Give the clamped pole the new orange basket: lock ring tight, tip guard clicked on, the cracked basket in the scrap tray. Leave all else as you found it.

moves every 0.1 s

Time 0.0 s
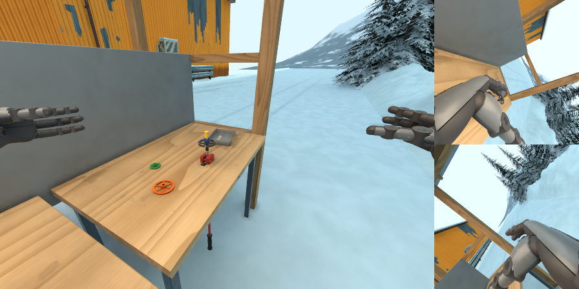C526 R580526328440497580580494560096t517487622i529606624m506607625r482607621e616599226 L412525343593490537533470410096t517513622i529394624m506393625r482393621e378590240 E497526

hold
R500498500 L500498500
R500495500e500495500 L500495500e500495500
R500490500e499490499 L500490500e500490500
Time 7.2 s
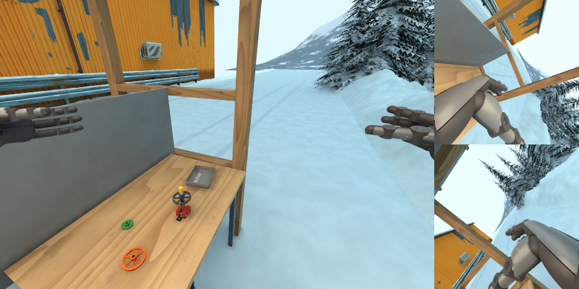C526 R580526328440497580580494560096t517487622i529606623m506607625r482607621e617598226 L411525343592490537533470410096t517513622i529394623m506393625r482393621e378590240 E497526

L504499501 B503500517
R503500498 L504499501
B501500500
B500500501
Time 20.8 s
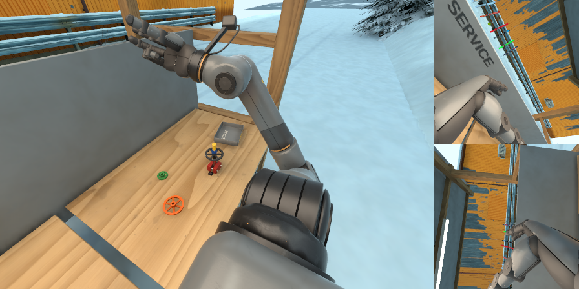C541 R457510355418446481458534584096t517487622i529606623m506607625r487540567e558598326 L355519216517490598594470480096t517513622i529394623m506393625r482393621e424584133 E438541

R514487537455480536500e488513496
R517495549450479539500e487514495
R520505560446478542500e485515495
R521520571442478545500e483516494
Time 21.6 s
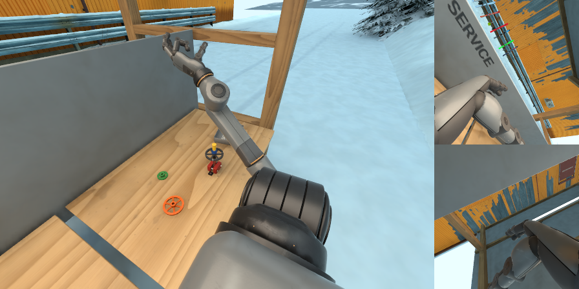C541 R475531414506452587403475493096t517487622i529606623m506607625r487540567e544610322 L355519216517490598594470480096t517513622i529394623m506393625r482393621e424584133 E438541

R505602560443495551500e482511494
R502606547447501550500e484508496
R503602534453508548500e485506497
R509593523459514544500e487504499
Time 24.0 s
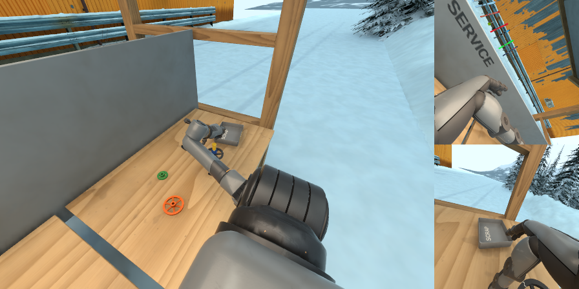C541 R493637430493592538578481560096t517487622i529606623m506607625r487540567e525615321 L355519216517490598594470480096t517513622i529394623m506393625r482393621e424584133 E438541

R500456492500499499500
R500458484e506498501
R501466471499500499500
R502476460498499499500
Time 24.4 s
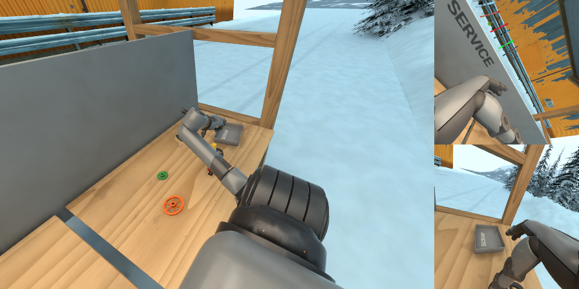C541 R493622423494593537577480561096t517487622i529606623m506607625r487540567e527615321 L355519216517490598594470480096t517513622i529394623m506393625r482393621e424584133 E438541

R502488453
R502496453
R501500463499500500500e511509480
R501501477
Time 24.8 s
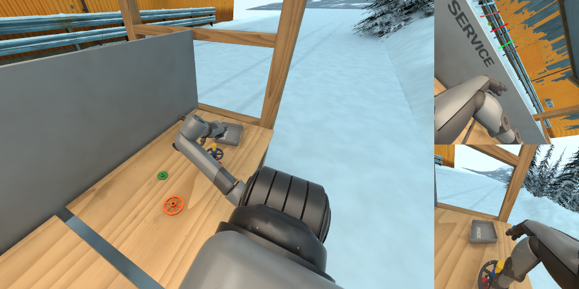C541 R494619403493593536576481562096t517487622i529606623m506607625r487540567e532620311 L355519216517490598594470480096t517513622i529394623m506393625r482393621e424584133 E438541

R501501489
R500501497
hold
hold
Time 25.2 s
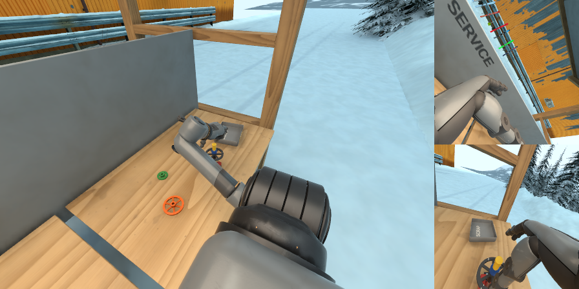C541 R494619401494593536576481562096t517487622i529606623m506607625r487540567e533620309 L355519216517490598594470480096t517513622i529394623m506393625r482393621e424584133 E438541

R501505501t500503501i500498501m500497500
R501510503t500508502i499492501m500492500
R502518506499499500500t500512502i499489501m500488500
R503524508t500511501i499488500m500488500
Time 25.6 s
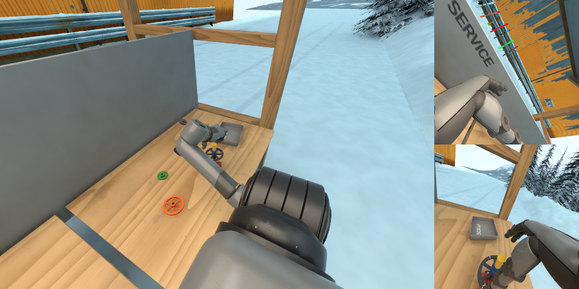C541 R494625403493594535576482563083t517497624i528596625m506597625r487540567e533621309 L355519216517490598594470480096t517513622i529394623m506393625r482393621e424584133 E438541

R503526507t500511500i499489500m500488500
R502522505t500509499i499488500m500488500
R501515502t500510500i499488500m500488500
R501509500t500512500i499488500m500488500
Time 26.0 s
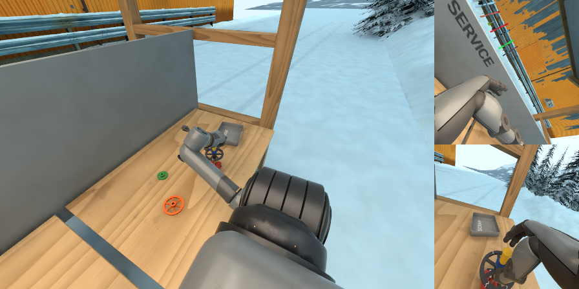C541 R495633405493594535576482563057t517509624i527581625m506582625r487540567e534622306 L355519216517490598594470480096t517513622i529394623m506393625r482393621e424584133 E438541

R500504500t500512500i499488500m500488500
R500502500t500510500i499488500m500488500
Rt500509500i499488500m500488500
Rt500509500i499487500m500488500
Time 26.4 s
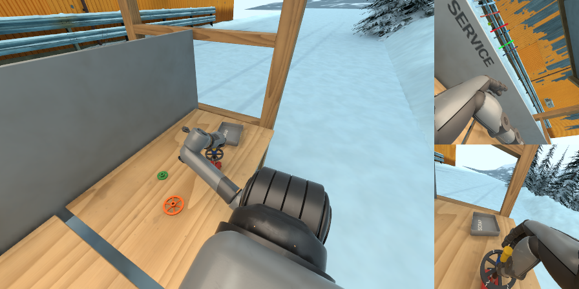C541 R495634405493594535576482563029t517521624i525566625m506567625r487540567e534622306 L355519216517490598594470480096t517513622i529394623m506393625r482393621e424584133 E438541

Rt500510500i499491500m500488500
Rt500511500i499494500m500494500
Rt500506500m500499500
Rt500507497i500494498m500496497r500500499
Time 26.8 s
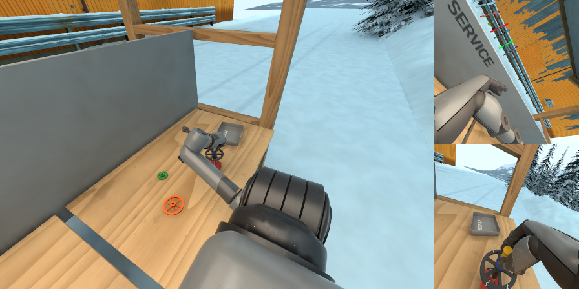C541 R495634405493594535576482563013t517531624i525559625m506560625r487540567e534622306 L355519216517490598594470480096t517513622i529394623m506393625r482393621e424584133 E438541

Rt502516494i499489496m500490495r500500497
Rt502521491i499487495m500488494
Rt502521491i499488495r500500497
Rt503524491i499486495m500487495r500500497
R500499499500500500500t503525491r500500497
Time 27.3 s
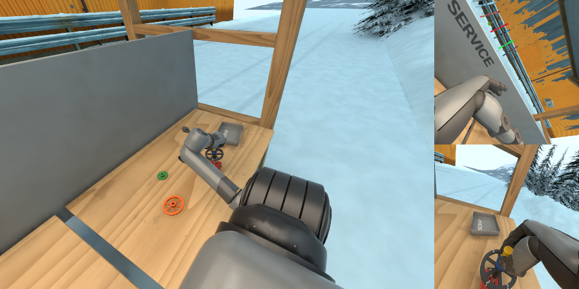C541 R495634405493594535576482563008t517532622i524556624m506557623r487540563e534622306 L355519216517490598594470480096t517513622i529394623m506393625r482393621e424584133 E438541

Rt503525490i499485494m500487494r500500497
R500499499r500500497
R500498499t503523491i499487494m500489494
Ri499487495m500489495r500501498
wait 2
R500495498t504531486i499482492m500485492r500501499
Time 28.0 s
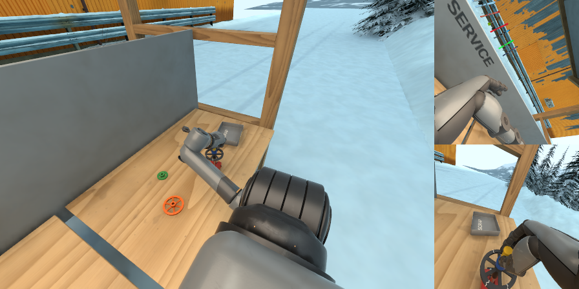C541 R495634405493594534576483563008t517532623i524556624m506557624r487541558e534622306 L355519216517490598594470480096t517513622i529394623m506393625r482393621e424584132 E438541

R500492498t504533484m500484491e502498504
R500489499i498481491r500501499
R500485498r500501499
R500485498
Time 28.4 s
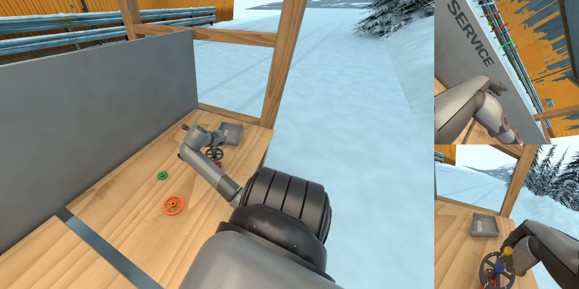C541 R495630405493594535576482563007t517533622i524555624m506557624r486542557e535621307 L355519216517490598594470480096t517513622i529394623m506393625r482393621e424584133 E438541

R499483499500499499500
R494476497500497499500
R488473492500496499500
R476485482499495499500
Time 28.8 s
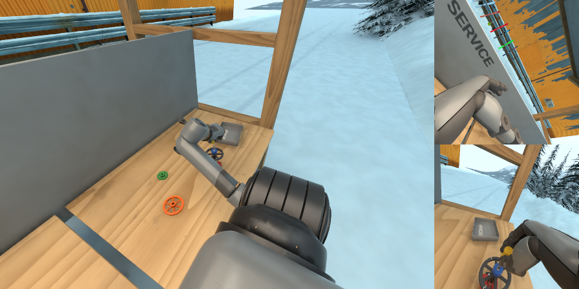C541 R493621403493594535573481566007t517533622i524555624m506557624r486543556e533620309 L355519216517490598594470480096t517513622i529394623m506393625r482393621e424584132 E438541

R464502474498495500500e489503496
R460517473498494501500e490505490
R463527475497494502500e493507486
R472537480497494502500
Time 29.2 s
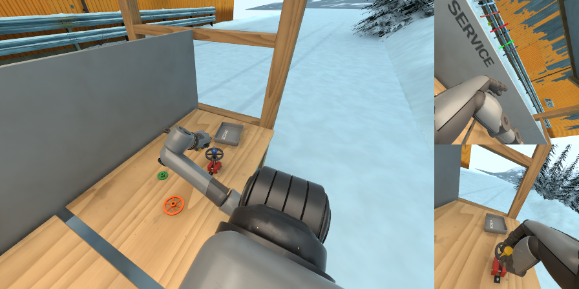C541 R477627392489595531567484572007t517533622i524555624m506557624r486543556e529622306 L355519216517490598593470480096t517513622i529394623m506393625r482393621e424584133 E438541

R480545486497494501500
R485550489495494499500
R486551491493495497500e499502494
R487550493493495496500
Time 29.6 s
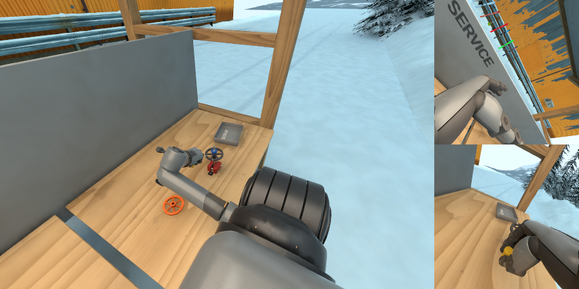C541 R469648386489597523561488578007t517533622i524555624m506557624r486543556e528624301 L355519216517490598594470480096t517513622i529394623m506393625r482393621e424584133 E438541

R489548494494495496500
R493542496496495498500
R497534498499496499500
R500524499500497500500
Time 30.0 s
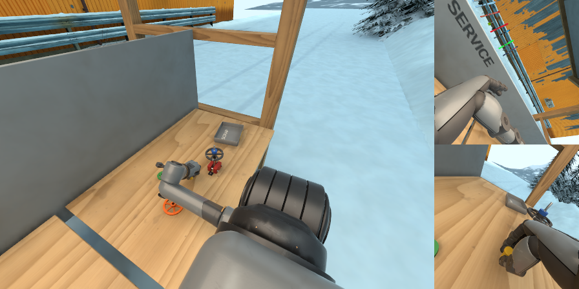C541 R466666384492598517555490583007t517533622i524555624m506557624r486543556e528625299 L355519216517490598593470480096t517513622i529394623m506393625r482393621e424584133 E438541

R501515499
R501507500
hold
hold
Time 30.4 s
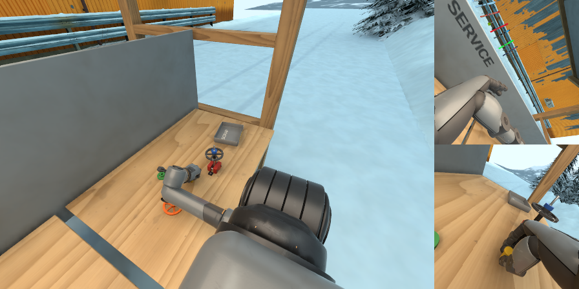C541 R466670384491598517554491584007t517533622i524555624m506557624r486543556e528625299 L355519216517490598594470480096t517513622i529394623m506393625r482393621e424584133 E438541

hold
hold
R500500501
hold
R500500501
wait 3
R500500500500499500500t503517494i499491496m500491496
Rt500499500i500499500m500499500
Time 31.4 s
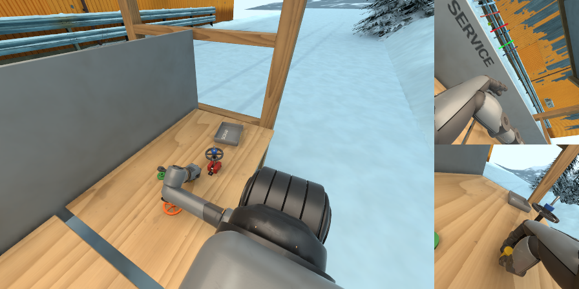C541 R466670384491598517553491584007t517533623i524555624m506557624r486543556e528625299 L355519216517490598594470480096t517513622i529394623m506393625r482393621e424584133 E438541

R500500500500499500500i500501500m500501500
Rt500499500i500502500m500502500
Ri500502500m500502500
Rt500499500i500503500m500503500
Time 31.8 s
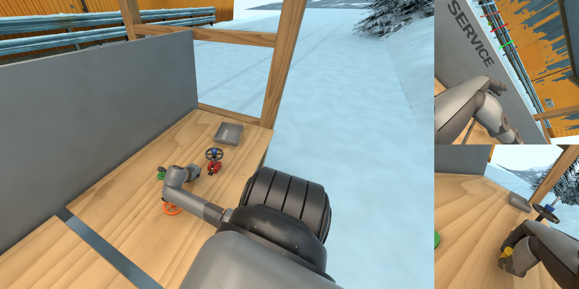C541 R466670384491598517552491585012t517530623i524557624m506559624r486543556e528625299 L355519216517490598594470480096t517513622i529394623m506393625r482393621e424584133 E438541

Rt500492500i501512500m500510500r500499504
R501499500500501500500t500487500i502520499m500517499r500499505
R500494500500505500500t500484500i502520500m500518500r500499505
R500487500499510501500t500483500i502518500m500517500r500499505
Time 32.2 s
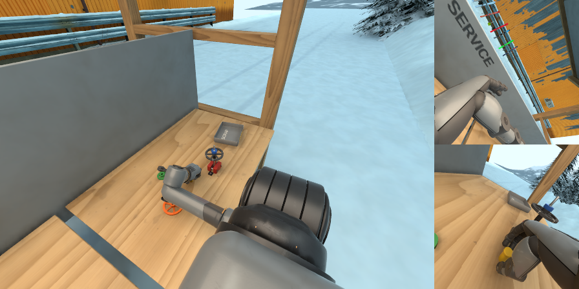C541 R466669384491598517555491583040t517518623i526575624m506575624r487542561e527625299 L355519216517490598594470480096t517513622i529394623m506393625r482393621e424584133 E438541

R501475501499517503500t500482501i501516501m500516501r500499505e482500504
R502465502499524505500t500483500i501516500m500516500r500499504e476499506
R505458504500529506500t500490500m500511500e471497507
R509455506501531507500e469496509
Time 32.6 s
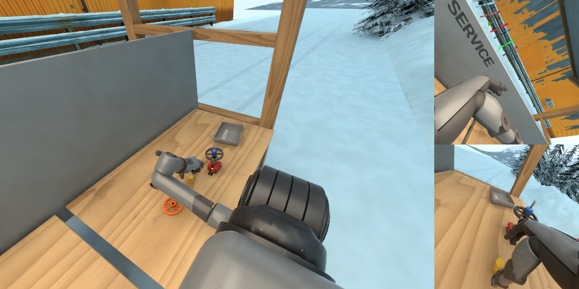C541 R467658385490598518576496565076t517500624i528593625m506593625r487541566e518624301 L355519216517490598594470480096t517513622i529394623m506393625r482393621e424584133 E438541

R512454508501532508500i500501500e469494511
R515454510501533508500e465491513
R519456515499534507500e443483507
R524462519494534504500e422471505
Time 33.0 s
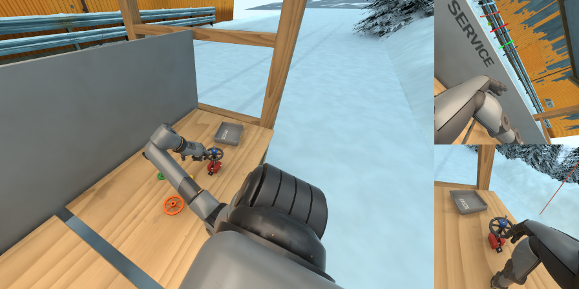C541 R474635391489596525598507516082t516498623i528596624m506596624r487540566e500620305 L355519216517490598594470480096t517513622i529394623m506393625r482393621e424584133 E438541

R528474522488533500500e421454518
R530485525483531497500e438442537
R531493527483529497500e463438549
R530499526486527498500e487442551
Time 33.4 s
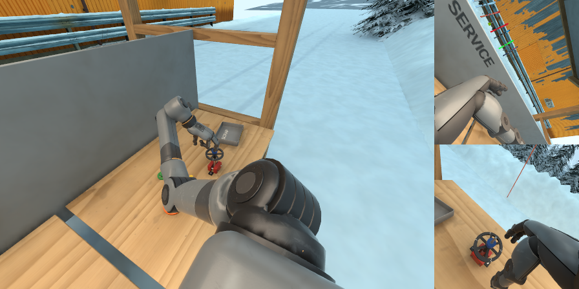C541 R488627401498600507594504467082t516498623i528596624m506596624r487540566e475598319 L355519216517490598593470481096t517513622i529394623m506393625r482393621e424584133 E438541

R523501519492520498500e501458539
R514500511497512499500e505477523
R506499504500506500500e503491510
hold
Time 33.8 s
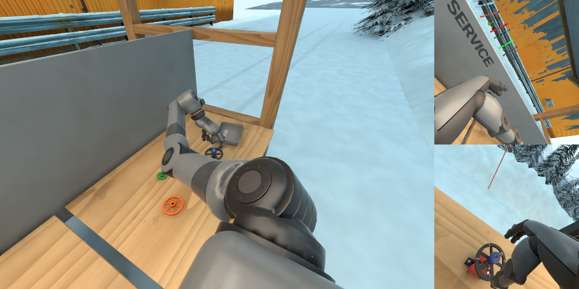C541 R495627406500600499585500447082t516498623i528596624m506596624r487540566e475585331 L355518216517490598594471481096t517513622i529394623m506393625r482393621e423584132 E438541

hold
hold
hold
hold
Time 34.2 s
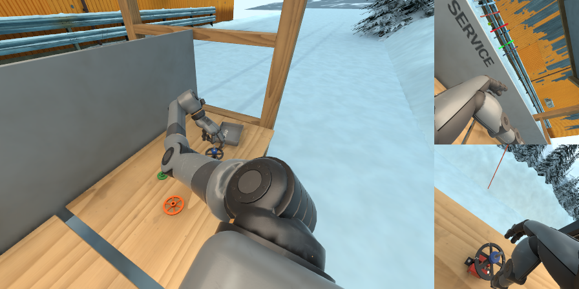C541 R495627406500600500585500447082t516498623i528596624m506596624r487540566e475585331 L355519216517490598594470480096t517513622i529394623m506393625r482393621e424584133 E438541

R501500500
R501500500
R501500500
hold
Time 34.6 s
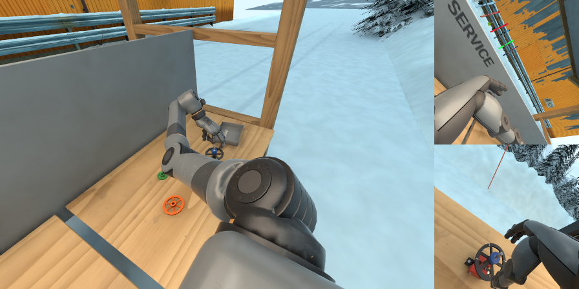C541 R495627406500600500585500447082t516498623i528596624m506596624r487540566e475585331 L355519216517490598594470480096t517513622i529394623m506393625r482393621e424584133 E438541

hold
R503504500t500504500i500496500m500497500
R505509499t500509500i499490500m500491500e500501499
R504515499t500513500i499487500m500488500e499500499
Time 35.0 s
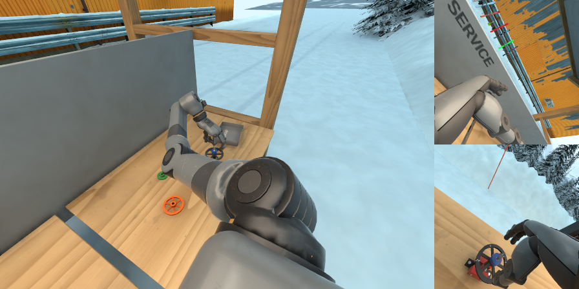C541 R496630406500600500585500447069t517503623i527589624m506590625r487540566e475586331 L355519216517490598594470480096t517513622i529394623m506393625r482393621e424584133 E438541

R502519500t500512500i499487500m500488500e501502499
R501521500500500499500t500512500i499487500m500488500e503505500
R501519500t500511500i499488500m500488500
R501514500t500510500i499488500m500488500
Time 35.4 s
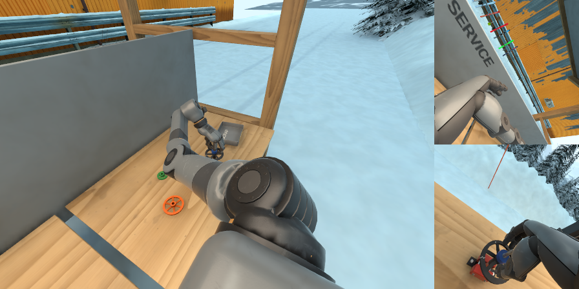C541 R497638406501600499585499447039t517518624i526573625m506575625r487540566e476587331 L355518216517490598593470480096t517513622i529394623m506393625r482393621e424584133 E438541

R500509500t500509500i499489500m500488500
R500505500t500509500i499489500m500488500
Rt500510500i500495500m500493500
Rt500510500i500497500m500499500
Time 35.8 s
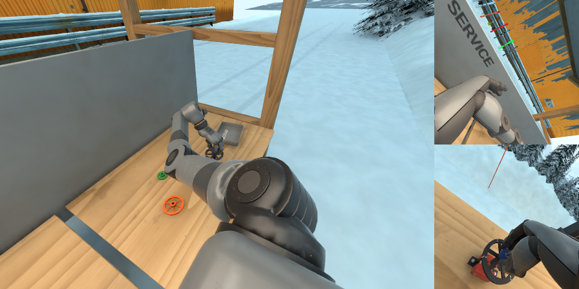C541 R497640406501600500585499447021t516526624i525563625m506565625r487540566e477588331 L355518216517490598594470480096t517513622i529394623m506393625r482393621e424584133 E438541

Rt501506498i500497499m500496498
Rt502513495i499492497m500492496r500500497
Rt502514495i499491497m500490496
Rt501513496m500492497r500500497
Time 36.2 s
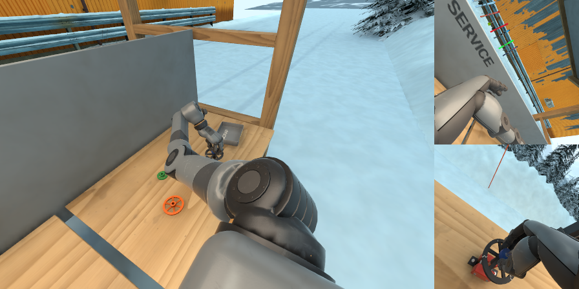C541 R497641406501600500585499447019t517527623i525562624m506564624r487540564e477588331 L355518216517490598594470480096t517513622i529394623m506393625r482393621e424584133 E438541

Rt501515496i499491498m500490497r500500497
R499499500m500491497r500500497
R498498500r500500497
Rt501517495i499491497m500490496r500500497
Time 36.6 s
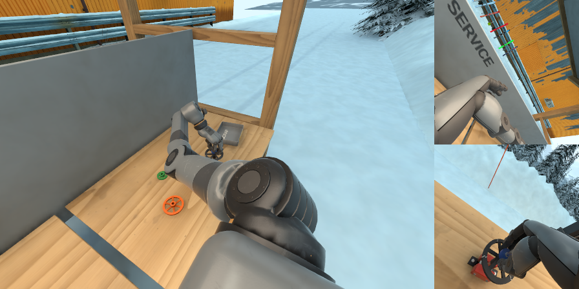C541 R497640406501600500585499447019t517527623i525562625m506564625r487540560e477588331 L355518216517490598594470480096t517513622i529394623m506393625r482393621e424584133 E438541

Rt501519495i499489497m500489496
Rt502521494i499488496m500488495r500501498
Rt502522493r500501498
Rt503531488i499483493m500483492r500501499
Rt504535485i498481492m500481491r500501499
R499499499500497501500t504536484i498479491m500479490r500501499
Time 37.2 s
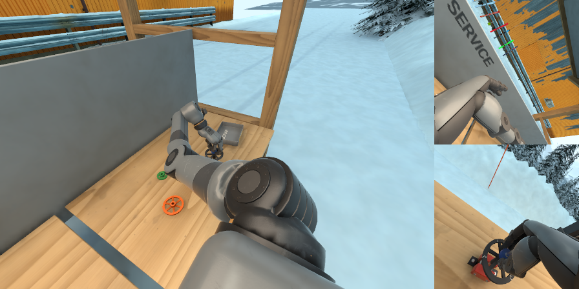C541 R497640406501600500585499447018t517528623i525561625m506564625r487542557e477588331 L355518216517490598594470480096t517513622i529394623m506393625r482393621e423584132 E438541

R499499499500492501500t504536484
R498499500500488500500i498480492
R498499500500483500500
R498499499500478500500
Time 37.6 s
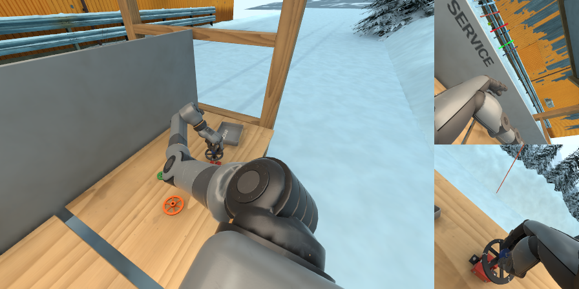C541 R497640406501600499593499463017t517528623i525561625m506563625r486542556e475591327 L355518216517490598594470480096t517513622i529394623m506393625r482393621e423584133 E438541

R498499500500474500500t504535485m500480491
R499499500500471501500
R499499499500468501500t503533486i498481493
R498500499501465500500e497519469
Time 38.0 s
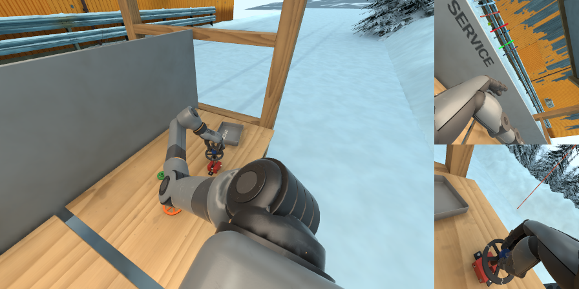C541 R496640406500600499600500504018t517528623i525561625m506563625r486542556e474600316 L355518216517490598594470480096t517513622i529394623m506393625r482393621e424584132 E438541

R498500500500464500500t503532487i499482493m500481491
R499500499500472500500t503531488i499483493m500482492
Rt503530488
R500500500500497500500t503530489i499484494m500483492
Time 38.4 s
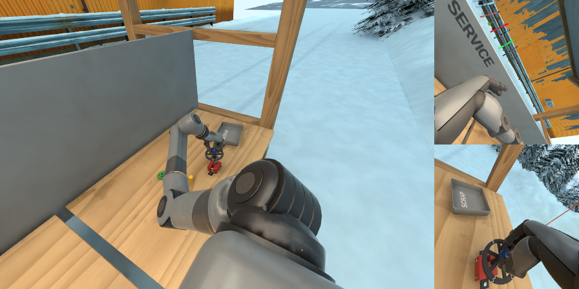C541 R496640406501600500591499541018t516528623i525561625m506563625r486542556e474605307 L355519216517490598594470480096t517513622i529394623m506393625r482393621e424584133 E438541

Rt503529489
Rt503523492i499488495m500486494r500501500
Rt502521494i499489496m500487495
R500500499500497501500
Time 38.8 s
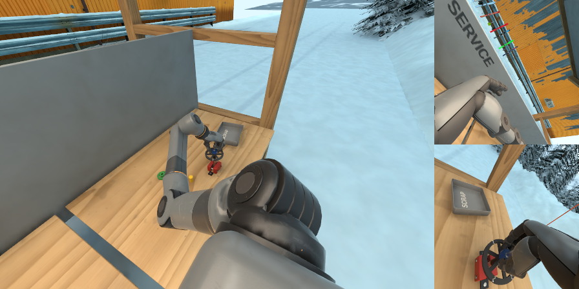C541 R496640406501600500591499541018t516527623i525561625m506563625r486543556e474605307 L355519216517490598594470480096t517513622i529394623m506393625r482393621e424584133 E438541

R499500499500483501500t502522493
R499500499500468500500e519522482
R499499499500456500500t503526492i499487496m500486494e540535481
R499499499500448501500t503528490i499486495m500485493e557538485
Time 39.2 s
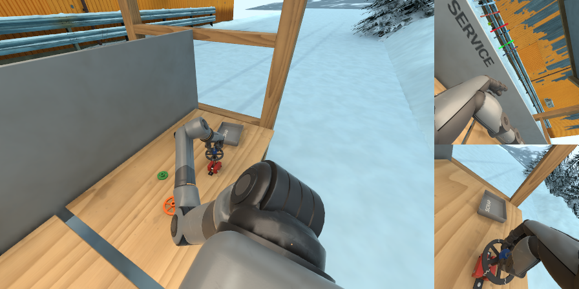C541 R495640406501600500559499581018t516527624i525561625m506563625r486543556e482614301 L355519216518490598593470480096t517513622i529394623m506393625r482393621e424584133 E438541

R499500498499444501500t503531488i499484494m500483492e556530490
R499500497499443501500
R500499497499444501500
R500499496500444501500
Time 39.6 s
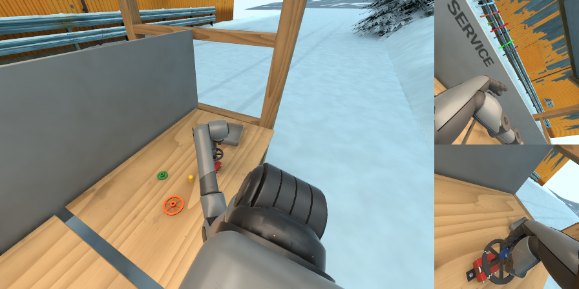C541 R495640405501600500479500598018t516528623i525561625m506563625r486543556e502623299 L355519216518490598594470480096t517513622i529394623m506393625r482393621e424584132 E438541

R501499496500444501500
R502499496499444501500
R503499497498444501500
R503498497498444501500
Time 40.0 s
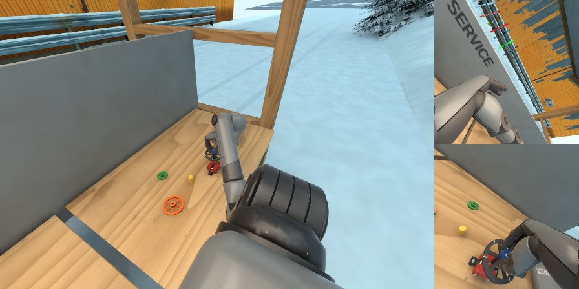C541 R495640404501600500413501550018t515528623i525560625m506564625r486543556e518621309 L355519216518490598594470480096t517513622i529394623m506393625r482393621e424584132 E438541

R504498497499444501500
R504497498499444501500
R504497499499444501500e533462545
R503497500499445501500t506531488e537452545
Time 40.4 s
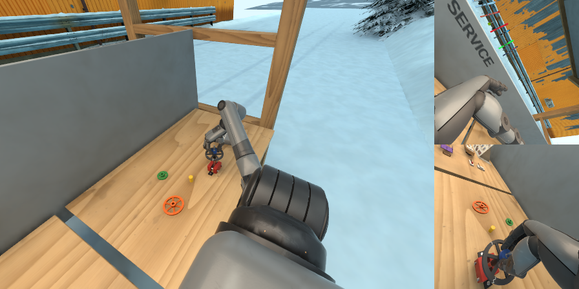C541 R496641403501600501405501468018t515527623i525560625m506563625r486543556e531610327 L355519216517490598594470480096t517513622i529394623m506393625r482393621e424584132 E438541

R504496500499451501500e525449541
R504496501499460500500e510454531
R503496500500477500500e503473518
hold
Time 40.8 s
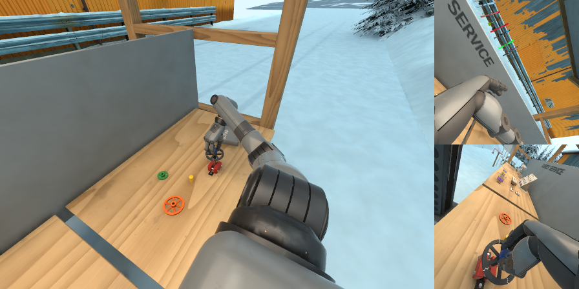C541 R497641403500600500431500428018t517527623i525560625m506563625r486543556e538592340 L355519216517490598593470481096t517513622i529394623m506393625r482393621e424584132 E438541

hold
hold
R501497500t502516496i499492498m500491497
R500497501500502499500t500499500i500499500m500499500e502495502
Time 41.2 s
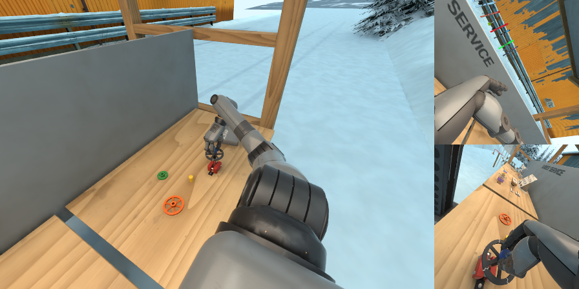C541 R497641404500600500430500428019t516527624i525561625m506563625r486543556e538592341 L355519216517490598593470480096t517513622i529394623m506393625r482393621e424584132 E438541

R499497501i500501500m500501500
R499497502500504500500t500499499i500501499m500501499
R499498502501521500500t500499499i500502499m500501499
R499500501501539500500t500498500i500502500m500502500
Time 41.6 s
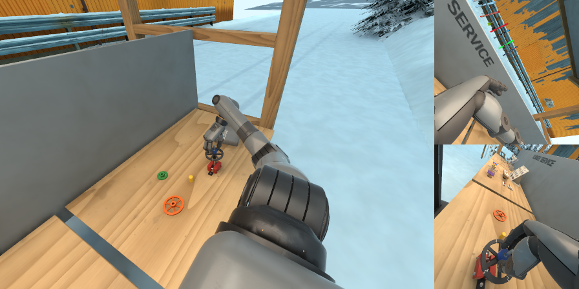C541 R496640404501600500416501445024t516525623i525564625m506566625r486543556e541593339 L355519216517490598593470480096t517513622i529394623m506393625r482393621e424584132 E438541

R500500500500550500500t500495501i501508500m500506500r500498504
R500500500500555500500t500497500i501508499m500505499r500499505
R499500500501556500500t501500500i501506499m500503499r500499505
R498500500501556500500t500502500i500501500r500499505e511529459
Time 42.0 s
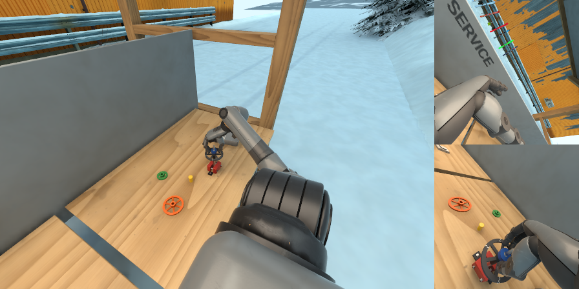C541 R495640404501600500401501512033t517522623i526571624m506571624r487542561e552605324 L355519216518490598594471480096t517513622i529394623m506393625r482393621e423584133 E438541

R499500501500556500500r500499505
R499501501500555500500t500501500m500499500r500499504e489526467
R498502501501555499500i500499500
R498501501501556499500
